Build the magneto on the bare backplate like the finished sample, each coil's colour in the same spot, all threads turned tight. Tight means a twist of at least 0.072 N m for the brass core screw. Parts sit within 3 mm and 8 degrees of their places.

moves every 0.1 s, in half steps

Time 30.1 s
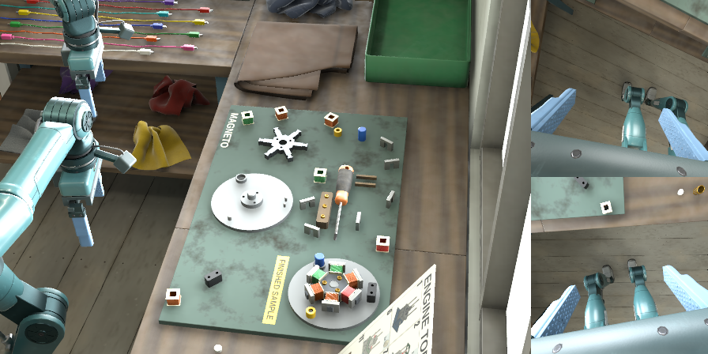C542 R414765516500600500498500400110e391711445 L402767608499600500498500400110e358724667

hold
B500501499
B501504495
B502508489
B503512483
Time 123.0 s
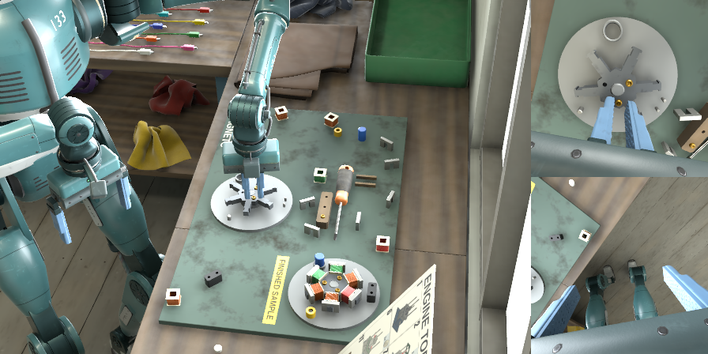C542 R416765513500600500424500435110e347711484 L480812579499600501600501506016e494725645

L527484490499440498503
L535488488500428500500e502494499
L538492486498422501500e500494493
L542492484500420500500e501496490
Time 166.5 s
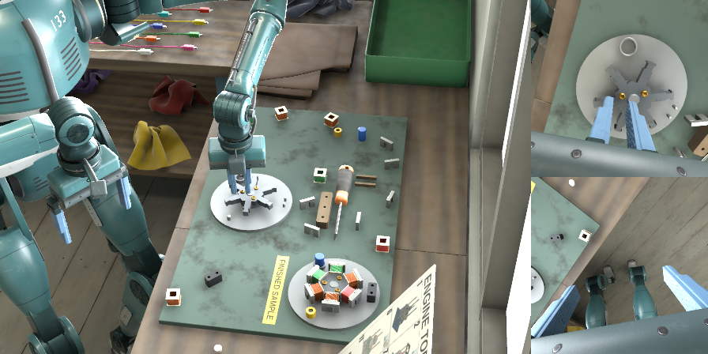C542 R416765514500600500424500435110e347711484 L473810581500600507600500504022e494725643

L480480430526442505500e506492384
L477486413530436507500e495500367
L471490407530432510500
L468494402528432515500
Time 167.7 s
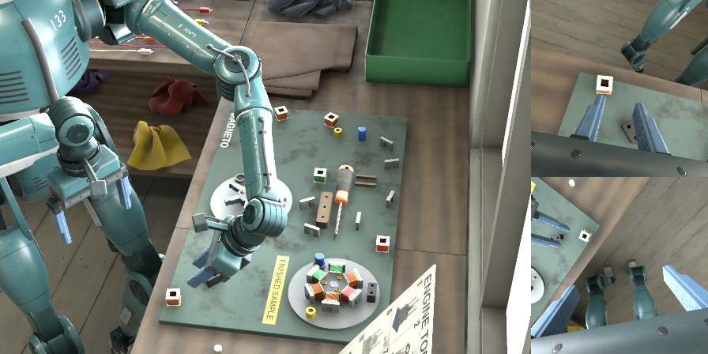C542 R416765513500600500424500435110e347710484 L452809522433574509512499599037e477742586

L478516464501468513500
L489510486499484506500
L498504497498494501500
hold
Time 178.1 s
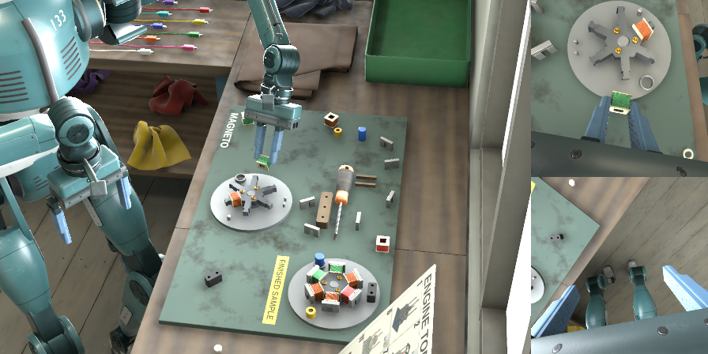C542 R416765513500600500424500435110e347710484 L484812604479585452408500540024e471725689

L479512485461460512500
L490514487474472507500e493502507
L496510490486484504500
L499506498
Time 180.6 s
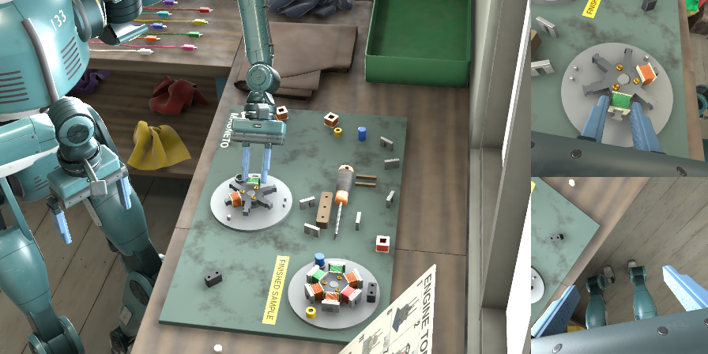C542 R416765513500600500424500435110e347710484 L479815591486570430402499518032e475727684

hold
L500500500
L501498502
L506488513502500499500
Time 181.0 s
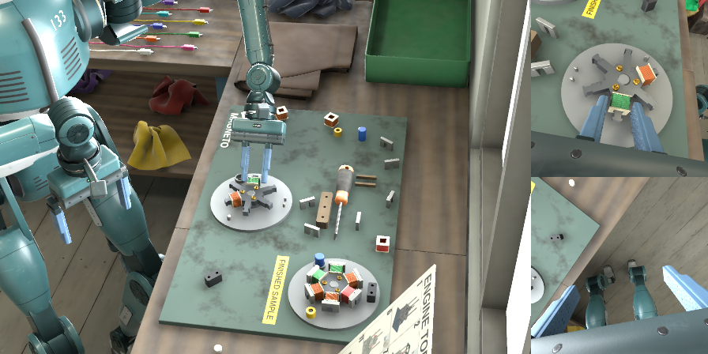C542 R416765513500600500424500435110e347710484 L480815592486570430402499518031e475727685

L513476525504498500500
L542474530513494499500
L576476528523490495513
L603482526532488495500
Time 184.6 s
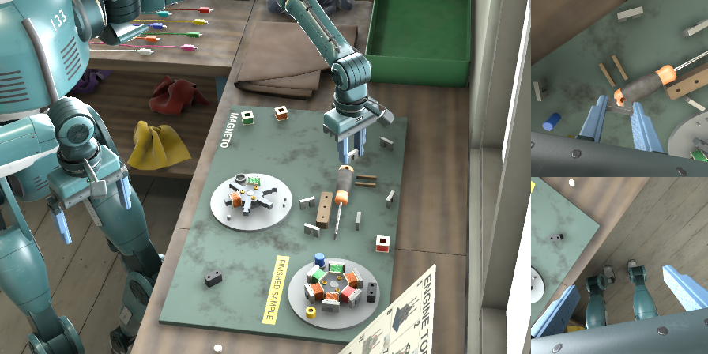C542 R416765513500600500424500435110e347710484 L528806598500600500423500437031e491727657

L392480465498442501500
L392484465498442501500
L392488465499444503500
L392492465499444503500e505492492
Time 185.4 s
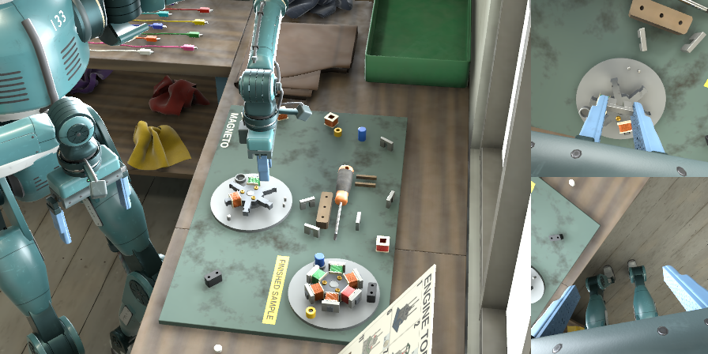C542 R416765513500600500424500435110e347711484 L484803584501600500495500400031e491726657

L401514469501444502500
L415520472498446501500
L439528481498456501500
L461530491499468503500
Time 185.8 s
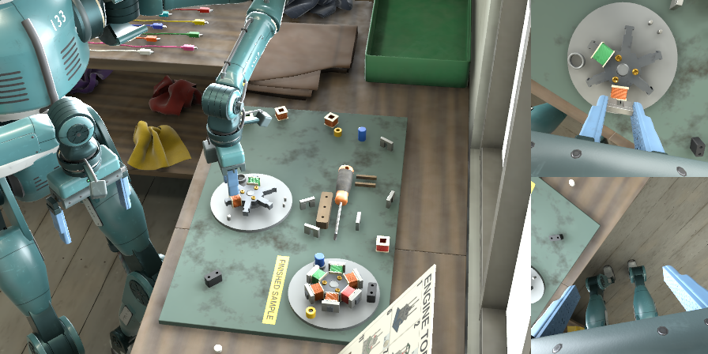C542 R416765513500600500424500435110e347711484 L468808579500600500528500404031e494730647

L483520496
L496508498500494500500
hold
hold
hold
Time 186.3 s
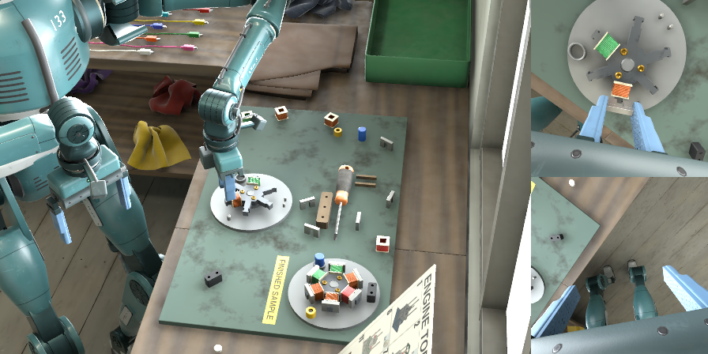C542 R416765513500600500424500435110e347711484 L467809579500600500533500406031e494731645

L500502500e501496497
L498506501501498502500e501494494
L500506500
L500506500
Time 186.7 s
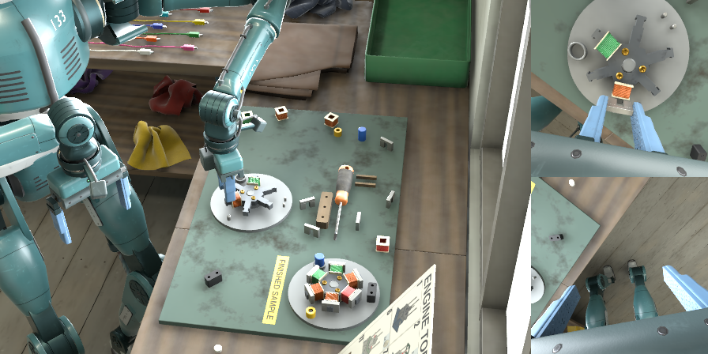C542 R416765513500600500424500435110e347710484 L467810579499600501534501406031e494731644

L500506500
L498508501
L499508498
L499508498
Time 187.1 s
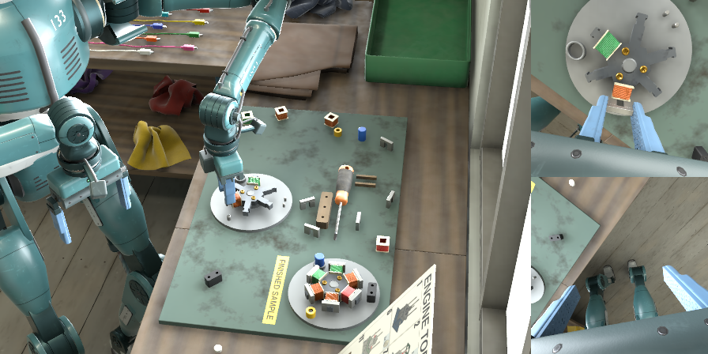C542 R416765513500600500424500435110e347710484 L466812579499600501534501406031e494731643

L502506499
L504506502
L501512502
L500518500
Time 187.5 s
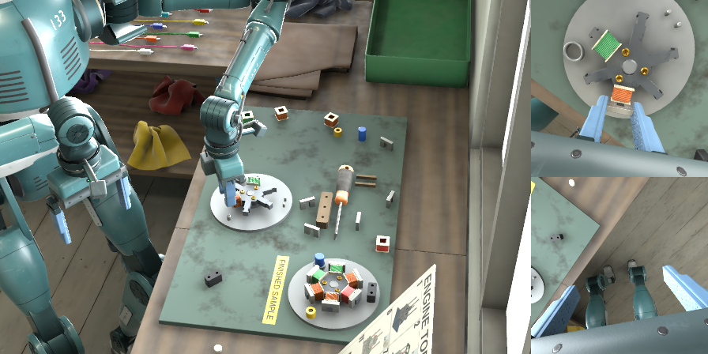C542 R416765513500600500424500435110e347710484 L467814579499600501534501406031e494732643

L500518500
L500514500
L500510500
L500506500
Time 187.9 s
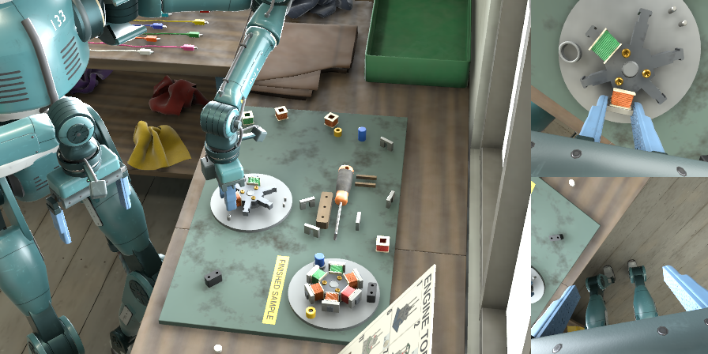C542 R416765513500600500424500435110e347710484 L467817579499600501534501406031e494733642

hold
hold
L500502500500500500510
L500502500500500500507
hold
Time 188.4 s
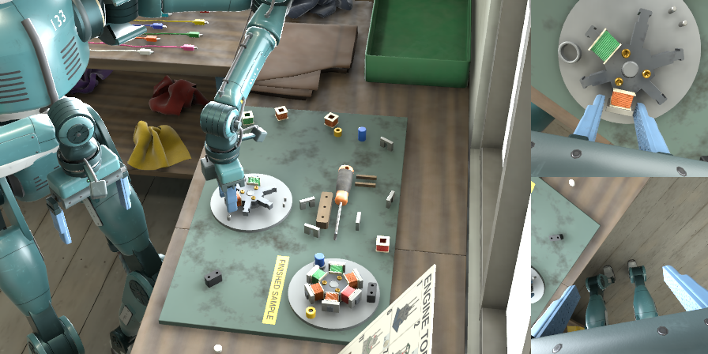C542 R416765513500600500424500435110e347710484 L467817579500600501534501406038e494733642

hold
L500490500
L501472502502500499500
L517458516504494491500
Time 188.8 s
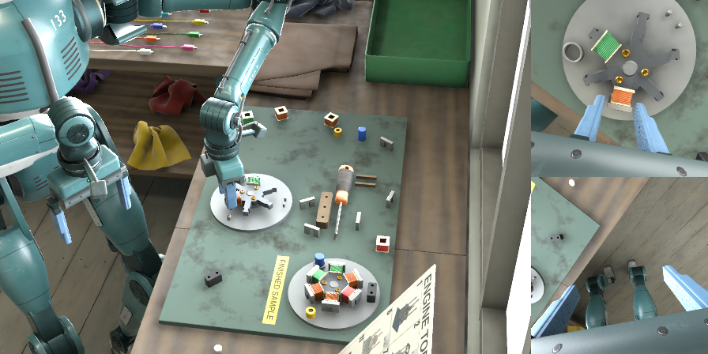C542 R416765513500600500424500435110e347710484 L467813579500600502534501406038e494733643

L542458545507484481500
L566468572511478472493
L579480587515476467500
L585490596518476468500e483486564
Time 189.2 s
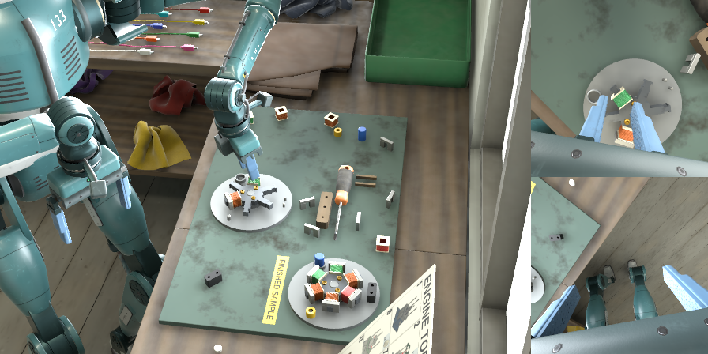C542 R416765513500600500424500435110e347710484 L481807595519597511549501413031e492729654

L587496599519476470500e481486561
L585498600519478470500
L584500599520478471500
L582502600521476473500
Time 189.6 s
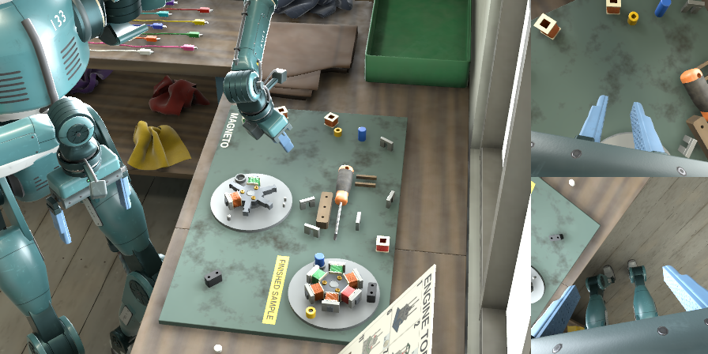C542 R416765513500600500424500435110e347711484 L498807615535589529563500422031e487728666

L582506600523476472500
L579508597522478475500
L574510590521480477500
L561514575519484481500
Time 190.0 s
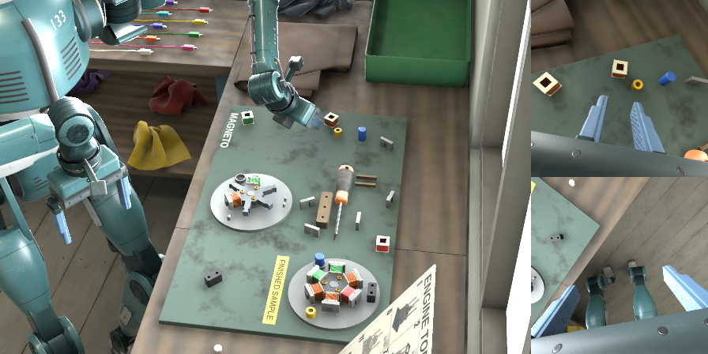C542 R416765513500600500424500435110e347710484 L514809635543576548574500433031e484728672

L545516557515488486500
L527512533511492491500
L513506513
hold
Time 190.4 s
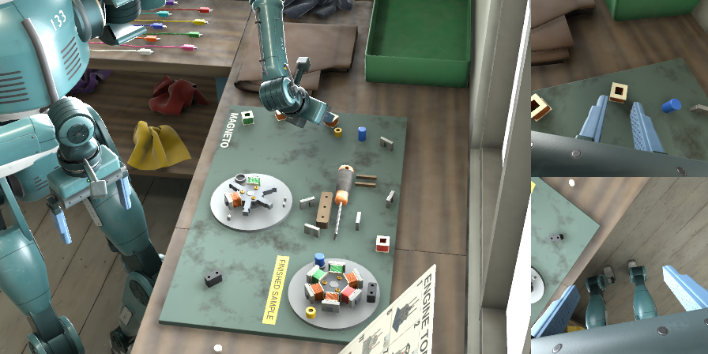C542 R416765513500600500424500435110e347710484 L519811641545571555577500437031e485729671

hold
L504510507
L509520515500498500500
L515526521
L517528520
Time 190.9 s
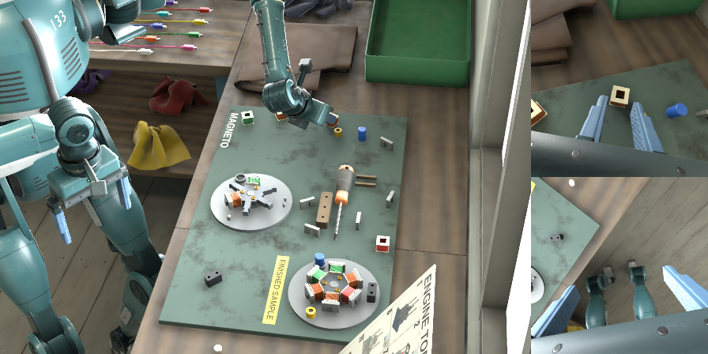C542 R416765513500600500424500435110e347710484 L521814644544571555578500437031e485730671

L514526519
L511520514500500500469
L507510507
hold
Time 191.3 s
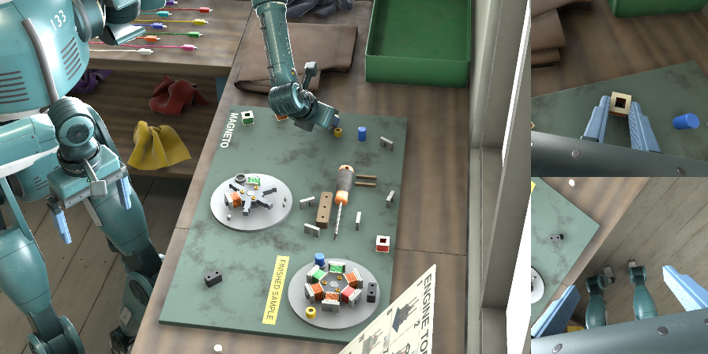C542 R416765513500600500424500435110e347710484 L524819647544570555578500438025e485730671

hold
L500498500498500501500
L498484497496502505500
L497468488489506509500
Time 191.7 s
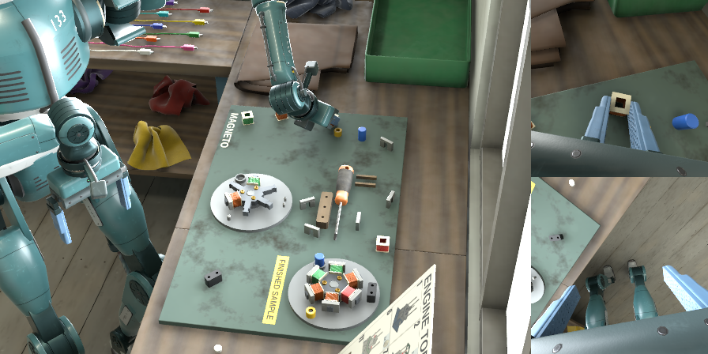C542 R416765513500600500424500435110e347710484 L524817646544572554578500437024e484730672

L489462467478510521500
L481468442464516534500
L472478421456520543500
L466486410454522547500
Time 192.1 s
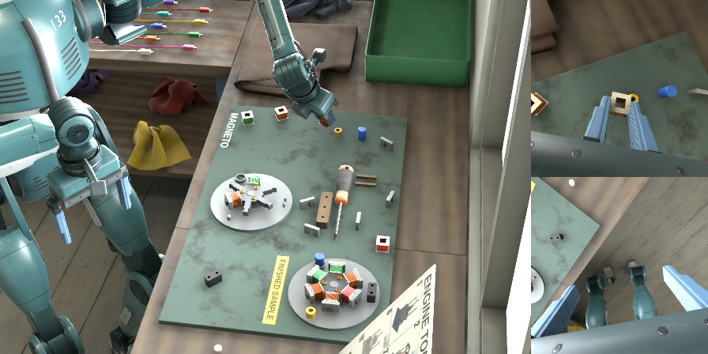C542 R416765513500600500424500435110e347710484 L520811636531590532570501429024e479726680

L463492405456524551500
L460498405457524552500
L459502403459522556500
L456504405462522556500
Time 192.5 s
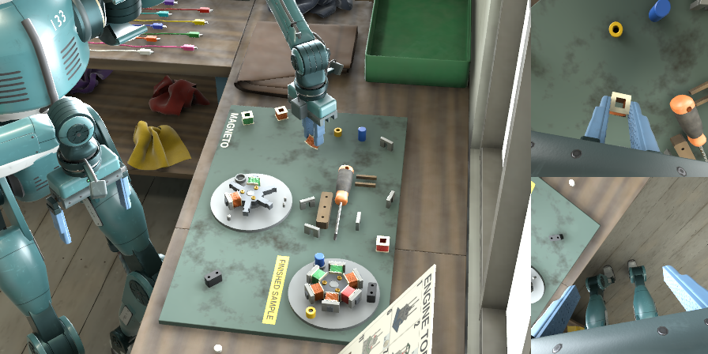C542 R416765513500600500424500435110e347710484 L511810616496600499557501418024e481726677

L455506408464524560500e539504438
L453508412466524559500e543510422
L453510416469522557500e539516415
L453514428476520552500
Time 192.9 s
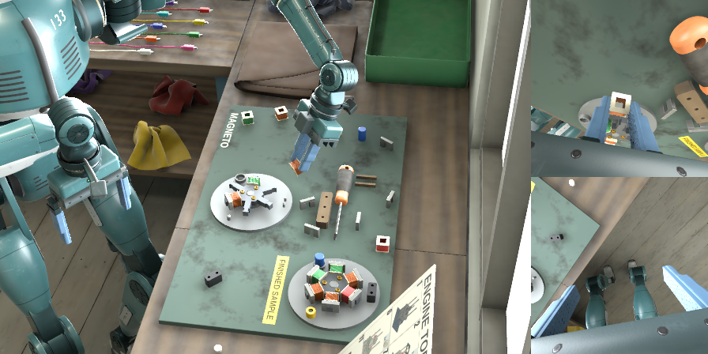C542 R416765513500600500424500435110e347710484 L502811597455587480542500409024e489728662

L461516449482516544500
L470516467487510532500
L483510484493504516500
L492504495497502507500
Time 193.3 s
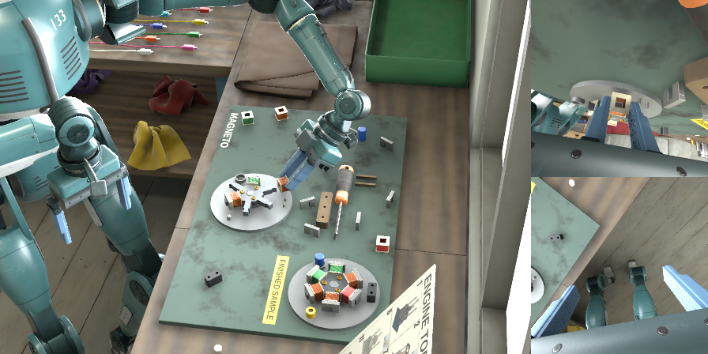C542 R416765513500600500424500435110e347710484 L496814589434571476534500406024e492735651

hold
L500500500
hold
hold
L497502499
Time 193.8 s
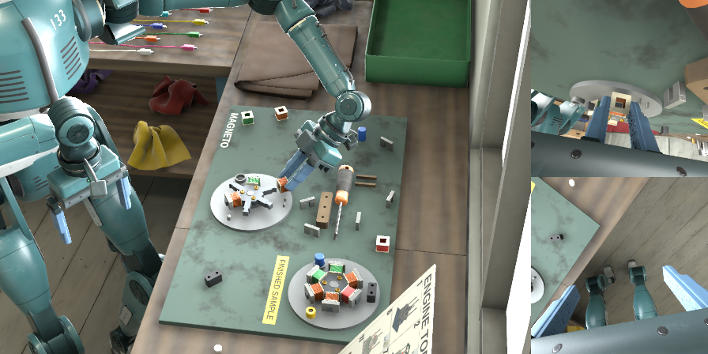C542 R416765513500600500424500435110e347710484 L496814589433571476534500406024e492735650

L493504497498500501500
L493504497
L493500497
L493498497
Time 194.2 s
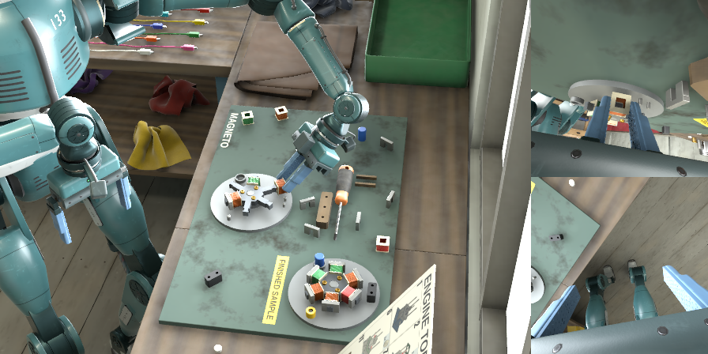C542 R416765513500600500424500435110e347710484 L495815588433570476534499406024e492735650

L491500496
L488500496
L482500494
L479498492
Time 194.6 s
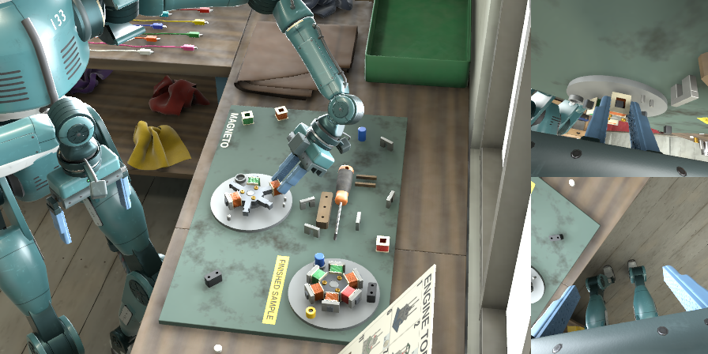C542 R416765513500600500424500435110e347710484 L492815587433570476534499406024e492735651

L476498491
L477498493
L481500493
L488500496
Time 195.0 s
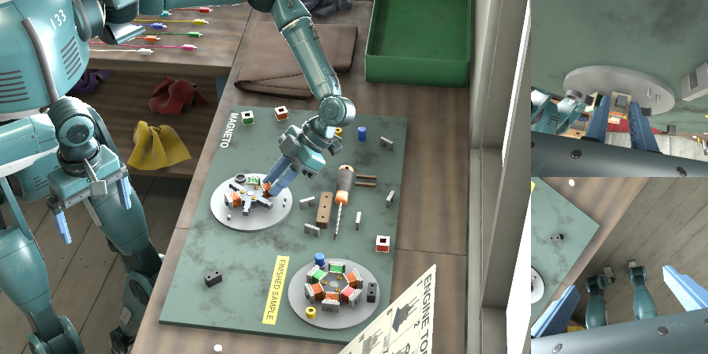C542 R416765513500600500424500435110e347710484 L487815586433570476534499406024e492735652

hold
hold
L499500498500500500510
L499500498500500500507
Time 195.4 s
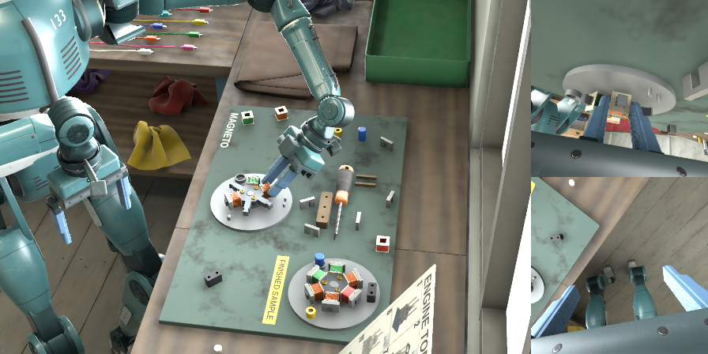C542 R416765513500600500424500435110e347710484 L487815586433570476534500406031e492735652

hold
hold
L503498501
L516486507501498497500
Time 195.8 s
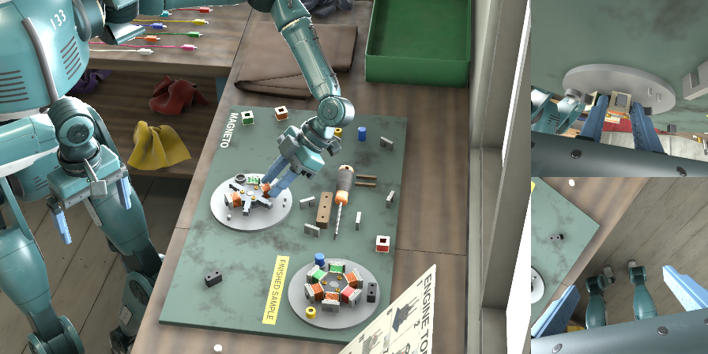C542 R416765513500600500424500435110e347710484 L487814586433570476534500406031e492735652

L534474514503496493500
L563472530507490484500
L591476545510484475513
L608482558513480468500
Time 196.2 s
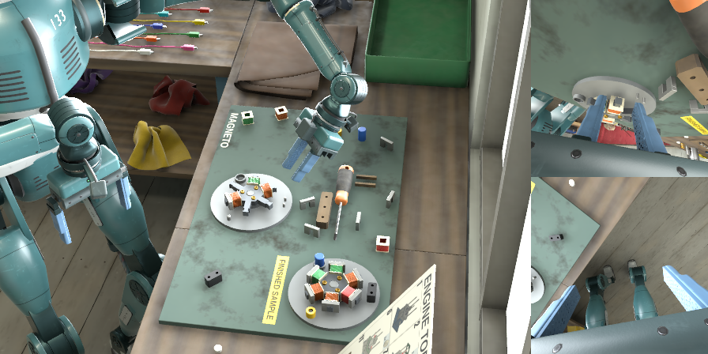C542 R416765513500600500424500435110e347710484 L502809593445580474542499409040e491731658

L616486563517478466500e492476529
L617492564518476465500e496478517
L618496566521476466500
L618500570524476466500
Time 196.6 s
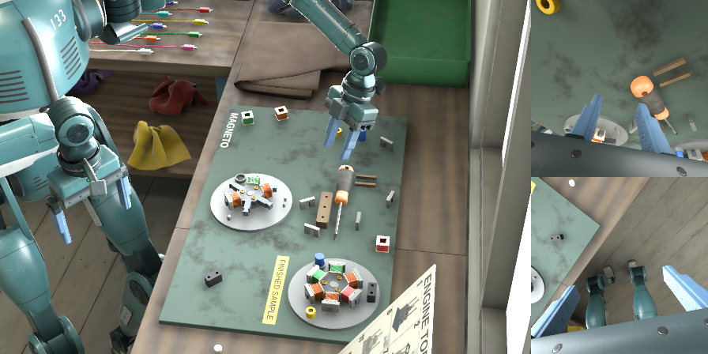C542 R416765513500600500424500435110e347710484 L526808606471593479557500418044e489727662

L617502569526476465500
L611508566525478468500
L600514560524480471500
L576522547523482476500
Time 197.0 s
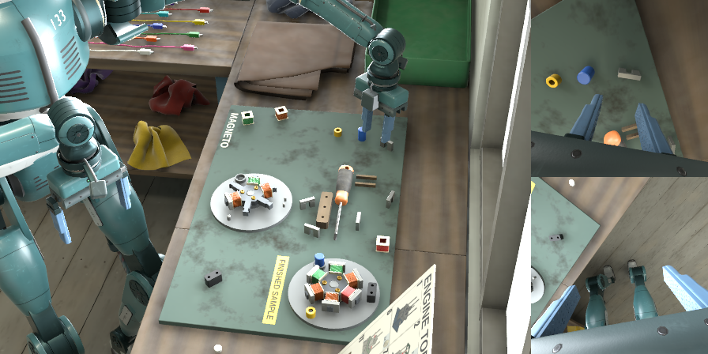C542 R416765513500600500424500435110e347710484 L548810620494600494569500428044e491728658

L551524530517486482500
L526518515510492489500
L508510505
L500504500502500499500
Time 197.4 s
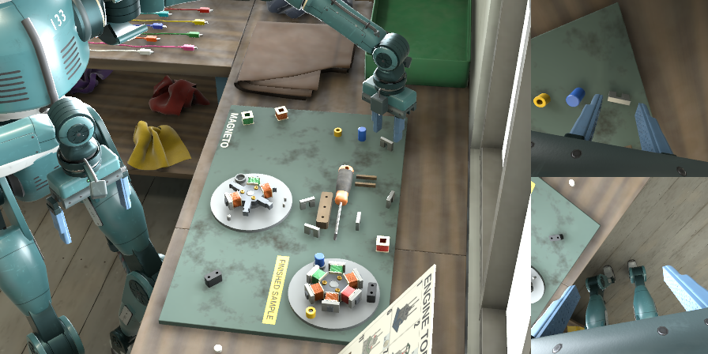C542 R416765513500600500424500435110e347710484 L553813623500600500573500432044e492729655

hold
hold
hold
L498516501
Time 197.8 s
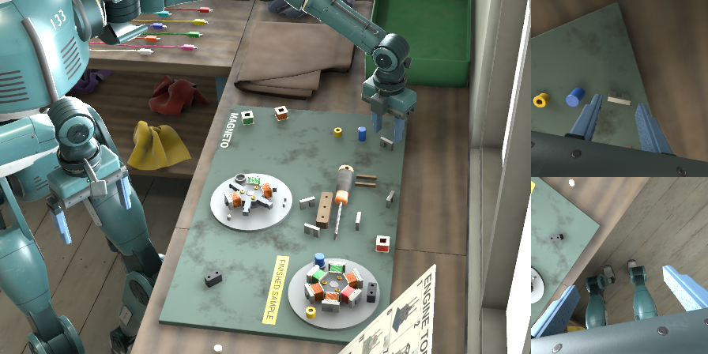C542 R416765513500600500424500435110e347710484 L553813623500600500573500431044e492729654

L497530499e505504485
L499536498e502510485
L501528497498500501460e502510485
L498518501498500501460e502508492
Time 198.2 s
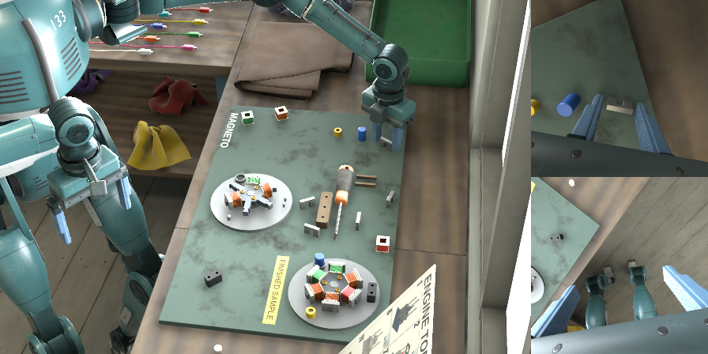C542 R416765513500600500424500435110e347710484 L553820622499600500573500432037e492731652

L500506500500500500460e499502498
L501500502502500499467
L500498500
L492482495500504500500
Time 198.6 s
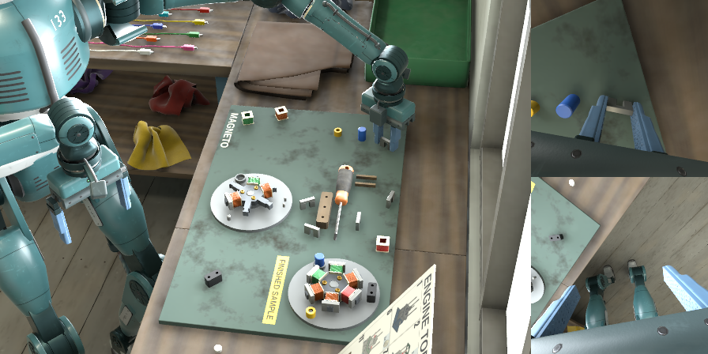C542 R416765513500600500424500435110e347711484 L553820622500600500573500431031e493731651

L478464488498508501500
L449456470500512500500
L420460453500518500500
L401466441500522500500
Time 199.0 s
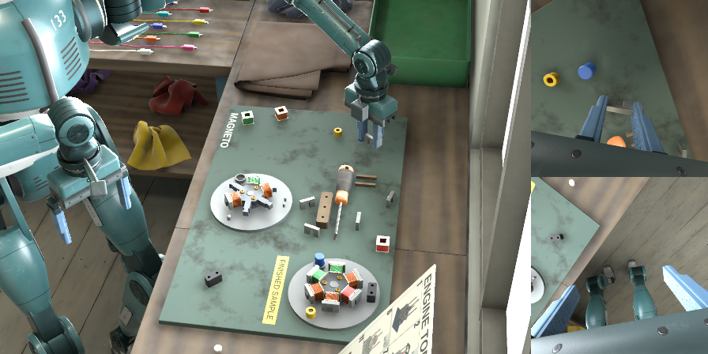C542 R416765513500600500424500435110e347710484 L540811615500600500565500424031e490726660

L391472438498522501500
L385478435498522501500
L382482434499522503500
L382486434501522502500e505492492
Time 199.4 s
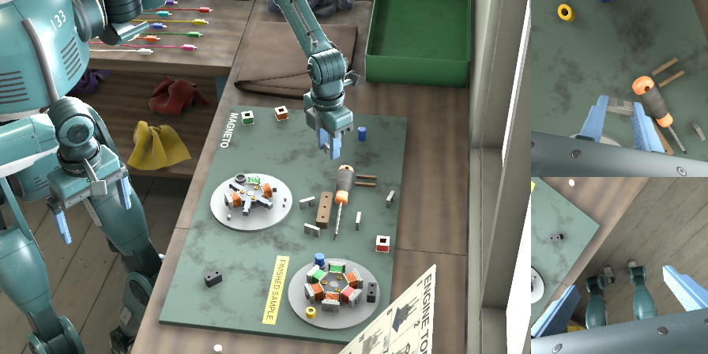C542 R416765513500600500424500435110e347710484 L517807602500600500552500415031e488725666

L385492435501522502500e510492482
L387498435498522501500e514496470
L396506442499522503500e516500462
L419514456499518503500e515500460
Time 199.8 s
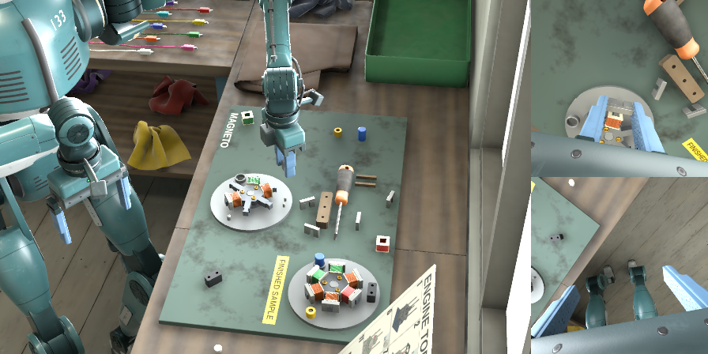C542 R416765513500600500424500435110e347710484 L494807590500600500538500407031e490724660

L446520470500514500500
L473516486500508500500
L491508496
hold
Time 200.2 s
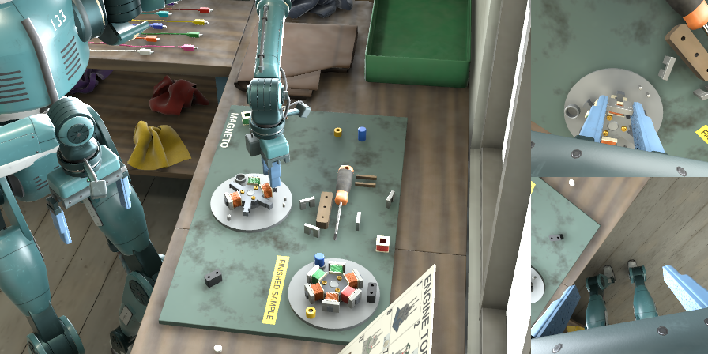C542 R416765513500600500424500435110e347710484 L489809587500600500534500406031e492724656

L502500499
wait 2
L500502500
L497504499502500499500
L497506499
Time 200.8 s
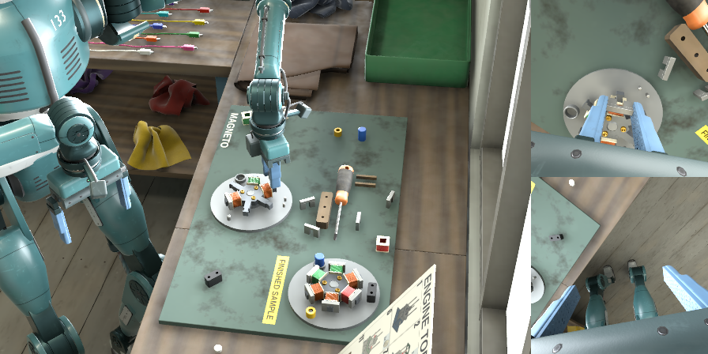C542 R416765513500600500424500435110e347710484 L489810587500600501534500406031e492725655

L499506498
L500508500
L500508500
L498508501
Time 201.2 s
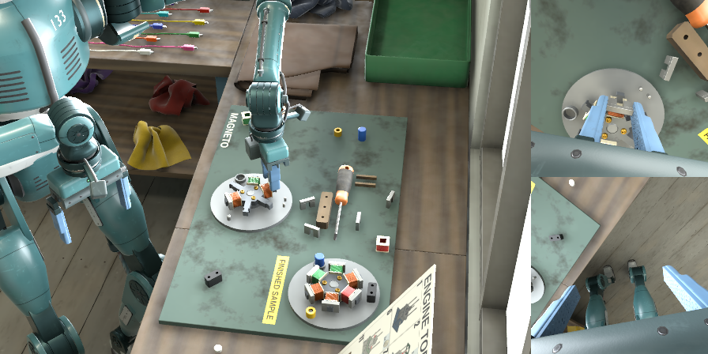C542 R416765513500600500424500435110e347710484 L489811587501600501534501406031e492725654

L500506500
L500506500
L503506501
L501512502
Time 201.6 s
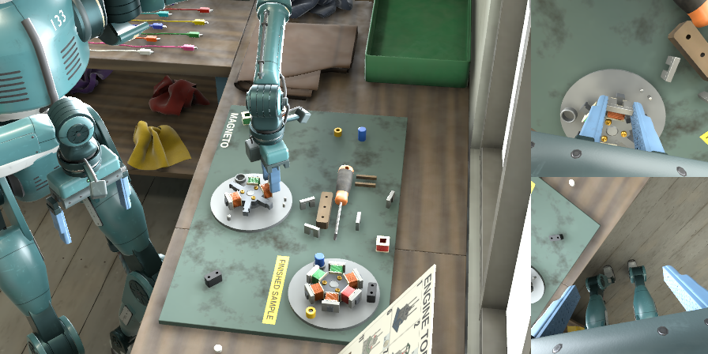C542 R416765513500600500424500435110e347710484 L489813587501600501534501406031e492725654

L500516500
L500518500
L500516500
L500510500
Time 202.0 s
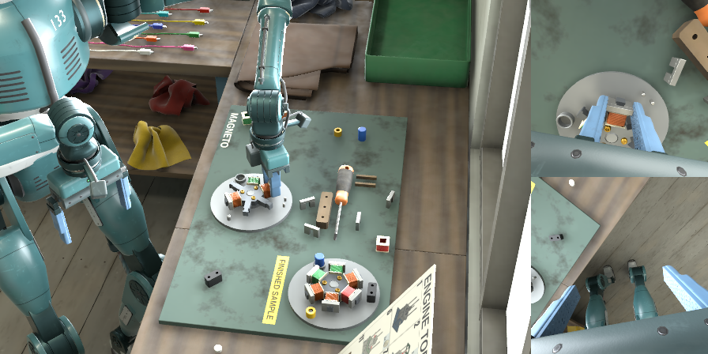C542 R416765513500600500424500435110e347710484 L489816587501600501534501406031e493727653

hold
hold
L498502501501500502510
L498502501501500502507
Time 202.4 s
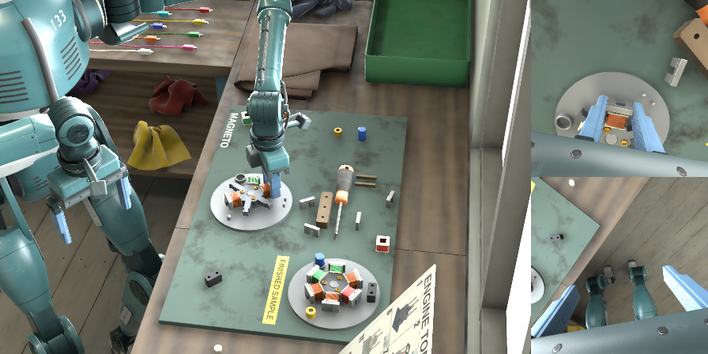C542 R416765513500600500424500435110e347710484 L489817587500600501534501406036e493727652

L500500500
hold
L500496500
L500482500
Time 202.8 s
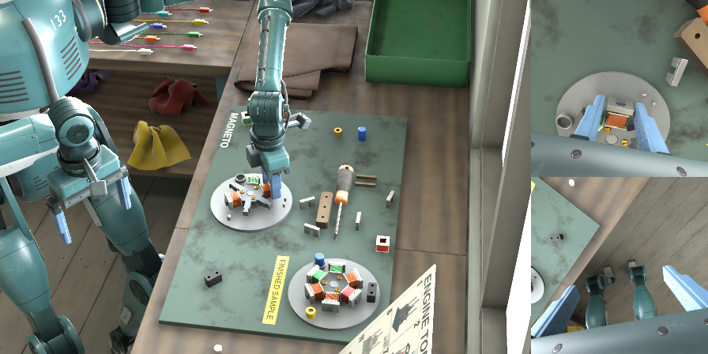C542 R416765513500600500424500435110e347710484 L489816587500600502534502406038e493727652

L504466495500502496500
L526458477504510483500
L549460458508518471500e513482452
L571472440510526463500e514482423
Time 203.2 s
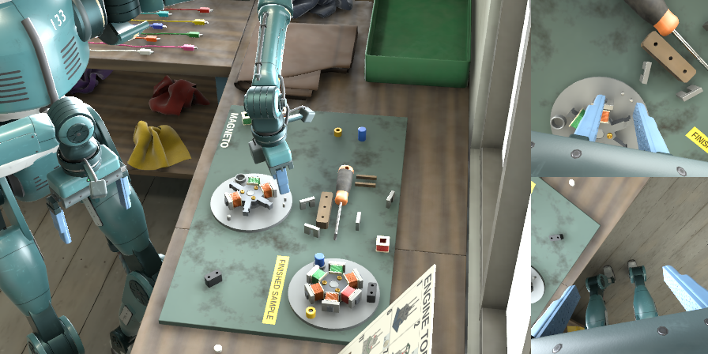C542 R416765513500600500424500435110e347710484 L496808581514599504525501403038e493724649

L584484430510528459500e512488417
L589492424506530456500e507496420
L588498422503528456500e503500425
L589502424502528457500e500508427
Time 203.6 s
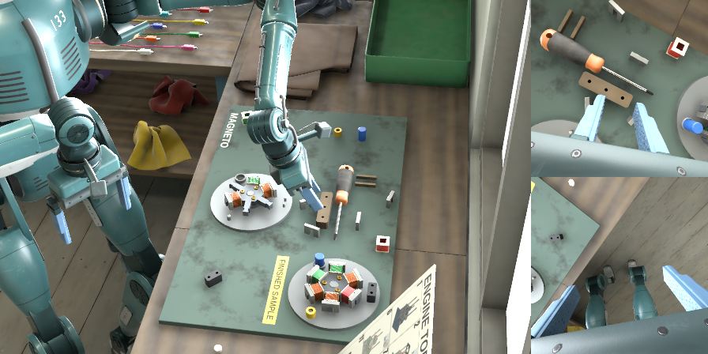C542 R416765513500600500424500435110e347711484 L514807566544590503505500400038e495723632

L589506424500528458500e497512434
Re500502500 L585512429498528462500e493518443
L576514437496524467500e492522453
L559516454496518474500
